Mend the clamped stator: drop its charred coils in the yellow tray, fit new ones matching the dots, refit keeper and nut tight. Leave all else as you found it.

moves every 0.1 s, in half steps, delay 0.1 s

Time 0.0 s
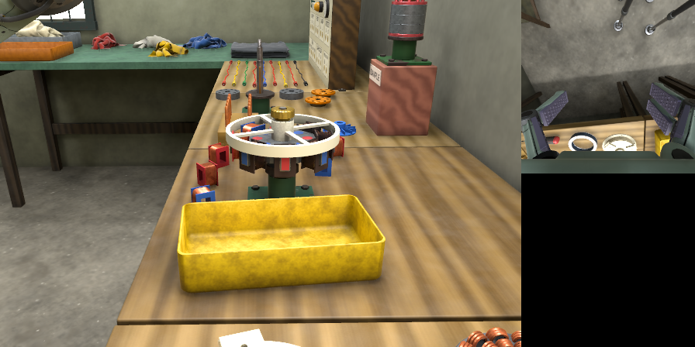C522 R403532312500600500512500599120e442490392

hold
B504502500
B514509500
B527517501
B538525501
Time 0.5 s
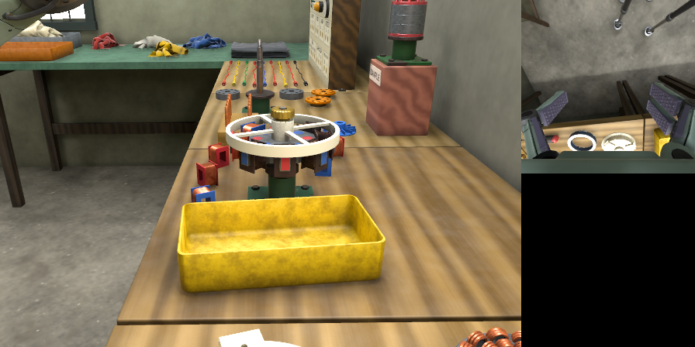C522 R406532314500600500512500599120e444490392

B545530501
B548532501
B547530501
B542527501
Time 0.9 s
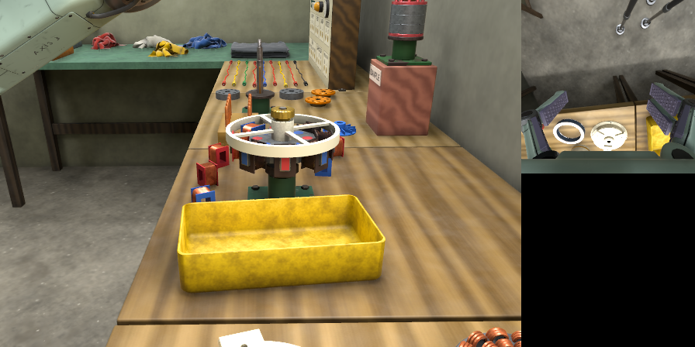C522 R427532325500600500512500599120e463490403

B532521500
B519512500
hold
hold
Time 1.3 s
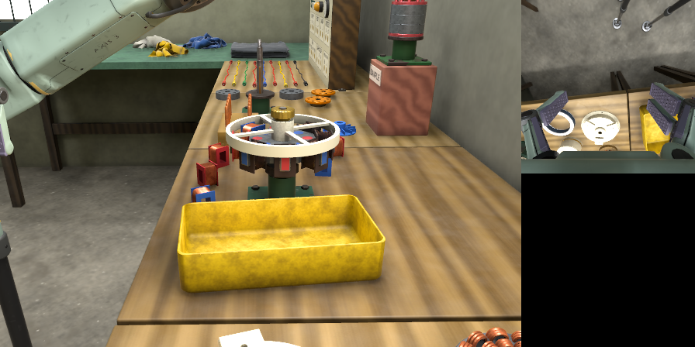C522 R441532331500600500512500599120e479490410

hold
hold
hold
hold
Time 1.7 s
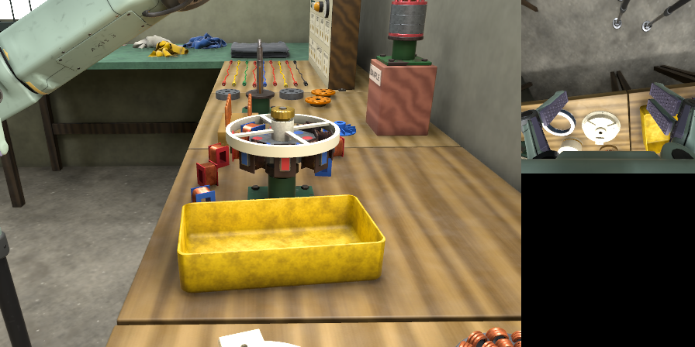C522 R440532331500600500512500599120e478490410

R511498513500500500460
R523498529500500500460
R542496553500500500460
R556492569500500500460
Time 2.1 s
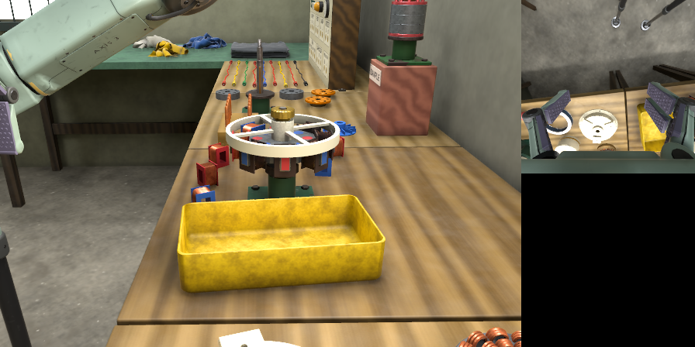C522 R443532335500600500512500599111e479492413

R566492580500500500460
R570492587502500501460e477530600
R571492589502502501461e457510606
R569492589e443498603
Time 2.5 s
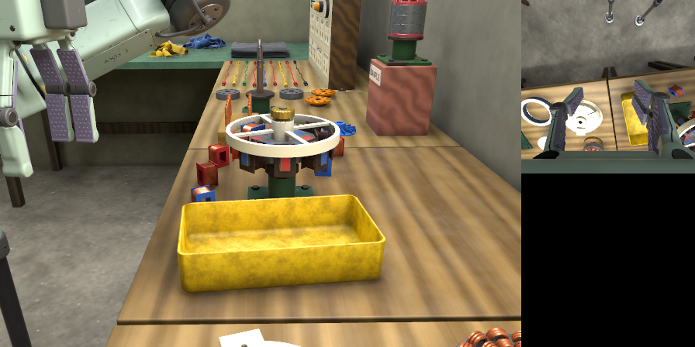C522 R457530352499600500512501599075e477500432

R570492587e437494595
R572492588e434494584
R572490588e433490573
R571490589e440498561
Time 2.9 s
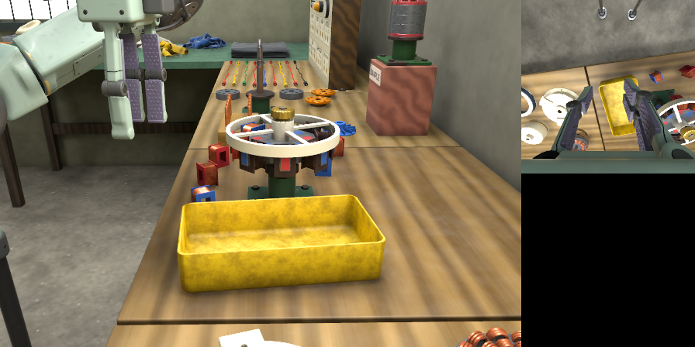C522 R472528371499600499513501599050e465500453

R573490590e440494552
R570494585e450496540
R574492588e449486534
R572492588501502498500e462496527
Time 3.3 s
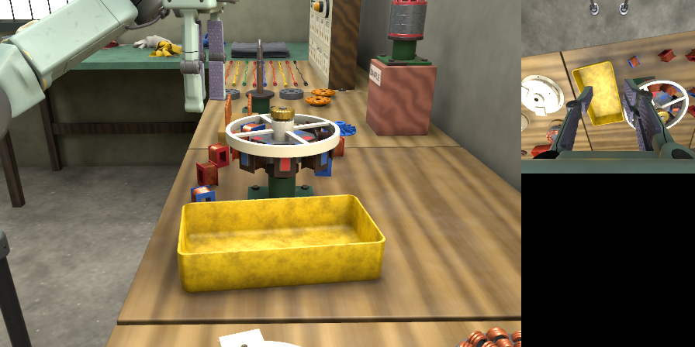C522 R487527390499600499513501599050e452500464

R570492587e466490518
R570492585e470484511
R564492577e484490506
R553494564
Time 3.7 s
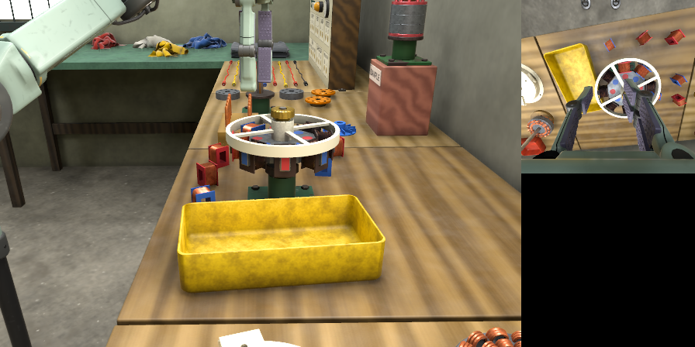C522 R502525408499600499514501599050e445498469

R536496543
R524498527
R511500511
hold
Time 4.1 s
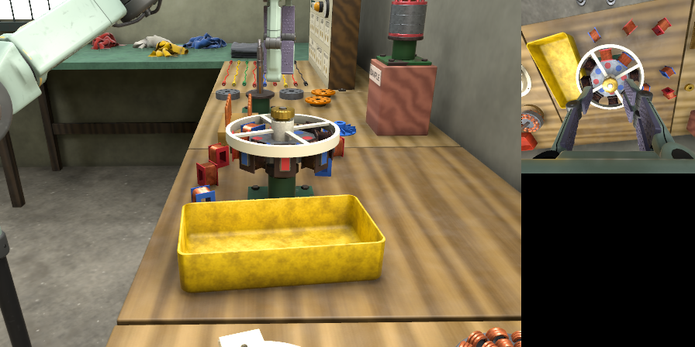C522 R509524417500600499514501599050e445498469

hold
hold
hold
hold
hold
